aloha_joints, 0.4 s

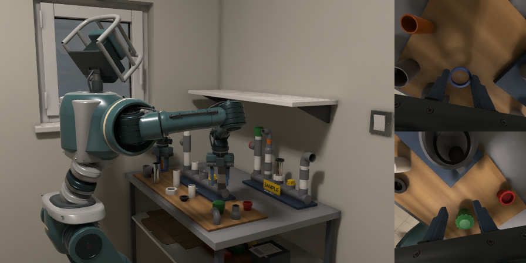R joints 99 31 -115 94 -84 69 9, 480 -137 112, 0 0 -100, 78 -62 0, 47. L joints 88 52 -111 76 -86 68 -140, 519 372 50, 0 1 -100, 29 -96 -1, 40. Torso joints 373. Base. Camera -467 -1249 568, 59 79 -17, 80 -60 1
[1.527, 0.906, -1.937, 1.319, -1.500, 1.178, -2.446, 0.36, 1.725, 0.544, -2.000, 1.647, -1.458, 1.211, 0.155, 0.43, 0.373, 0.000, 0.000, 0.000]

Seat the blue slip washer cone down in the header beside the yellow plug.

[1.770, 0.962, -1.932, 1.475, -1.437, 1.393, -2.353, 0.27, 1.730, 0.545, -1.999, 1.650, -1.455, 1.214, 0.155, 0.43, 0.371, 0.000, 0.000, 0.000]
